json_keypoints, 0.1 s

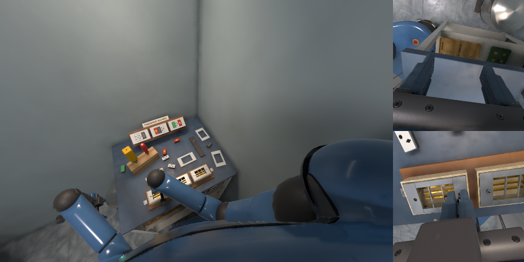R 361 91 86, 13 3 -99, 21 -98 0, 8. L 341 400 94, 0 0 -100, 99 17 0, 72. Base. Camera 103 -22 851, 60 -18 -78, -28 -96 0
{"right": {"points": [345.0, 87.3, 205.2, 358.2, 104.6, 86.4, 364.1, 77.4, 86.4]}, "left": {"points": [340.6, 400.2, 214.1, 386.3, 407.9, 94.1, 295.3, 392.1, 94.0]}, "base": [0.0, 0.0, 0.000]}

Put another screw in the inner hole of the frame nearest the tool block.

{"right": {"points": [346.0, 87.4, 204.1, 359.3, 103.7, 85.3, 364.8, 79.1, 85.2]}, "left": {"points": [340.3, 400.4, 214.0, 386.2, 407.9, 94.2, 295.2, 392.2, 93.9]}, "base": [0.1, -0.1, 0.000]}
